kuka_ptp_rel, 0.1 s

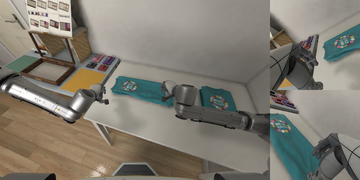R joints 33 55 -63 132 6 -76 77, 553 -184 116, 18 1 -98, 98 11 18, 45, tips 14 20 134, 25 81 135, 6 81 135, -12 82 132. L joints 80 62 -124 136 1 -75 129, 529 200 116, 19 0 -98, -98 -5 -19, 45, tips 14 -20 134, 25 -81 135, 7 -81 135, -11 -82 132. Torso joints 746. Base. Head 0 50. Camera 131 0 660, 64 0 -77, 0 -100 0

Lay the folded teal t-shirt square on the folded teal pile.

R: PTP_REL {A1 1.77, A2 0.34, A3 -0.01, A4 -2.03, A5 3.61, A6 3.76, A7 -3.15}
L: PTP_REL {A1 -0.02, A2 -1.37, A3 1.18, A4 -0.03, A5 2.33, A6 -1.56, A7 0.99}
L: GRIP(45.2)
